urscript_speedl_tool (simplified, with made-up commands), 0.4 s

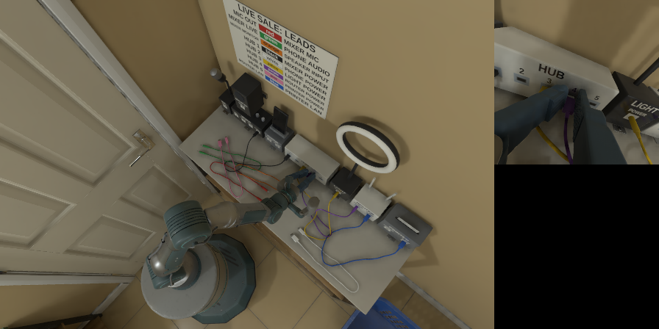R 105 1141 395, 68 34 64, 71 -11 -69, 15. Base. Camera 2046, -13 92 37, 99 14 0

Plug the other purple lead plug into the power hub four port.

speedl(in_tool([0.004, -0.001, 0.007, -0.03, 0.38, 0.03]), a=5)
rq_move(255)
set_base([0.000, 0.000, 0.000])
